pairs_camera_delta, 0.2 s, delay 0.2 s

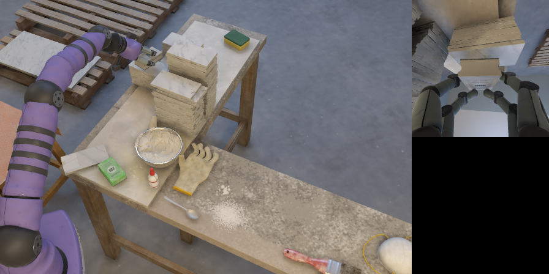R -211 -297 1649, 50 7 86, -75 -47 47, 49, tips 19 -33 147, 18 33 147, -18 13 143, -18 -13 142. Camera 1245, -1 -63 -78

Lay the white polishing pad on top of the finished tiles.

position x=+1 y=+11 z=+32 rotation rx=+2.3 ry=-2.1 rz=+1.1 grip=-15 thumb thumb_x=+0 thumb_y=+9 thumb_z=-1 index index_x=+0 index_y=-13 index_z=-2 middle middle_x=+0 middle_y=+8 middle_z=+3 ring ring_x=+0 ring_y=-8 ring_z=+3
